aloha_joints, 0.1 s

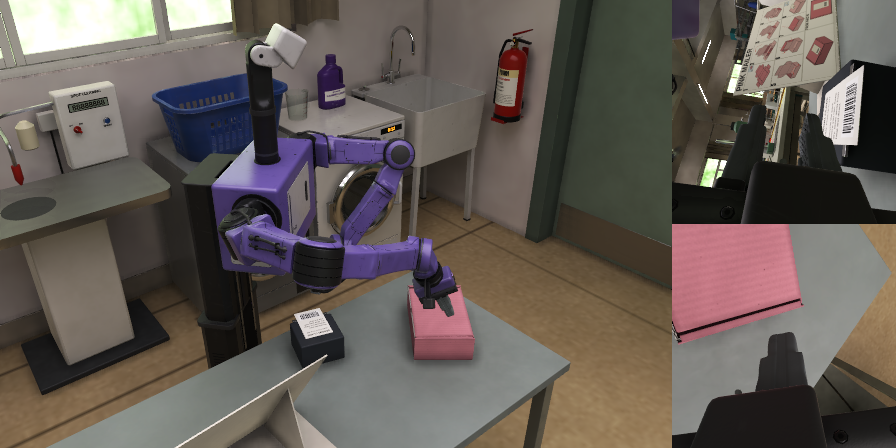R joints 110 44 57 112 -89 -53 -13, 537 -116 976, 39 24 -89, 89 15 43, 0. L joints 92 17 18 131 102 -73 76, 169 -22 943, -12 -99 0, 0 0 -100, 30. Torso joints 810. Base. Camera 533 -1328 1889, -20 85 -49, 98 21 -3
[1.604, 0.300, 0.312, 2.293, 1.784, -1.267, 1.333, 0.32, 1.921, 0.760, 0.992, 1.957, -1.545, -0.924, -0.236, 0.00, 0.810, 0.000, 0.000, 0.000]

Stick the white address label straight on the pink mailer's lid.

[1.581, 0.295, 0.306, 2.262, 1.769, -1.277, 1.344, 0.32, 1.921, 0.760, 0.992, 1.956, -1.543, -0.924, -0.236, 0.00, 0.810, 0.000, 0.000, 0.000]
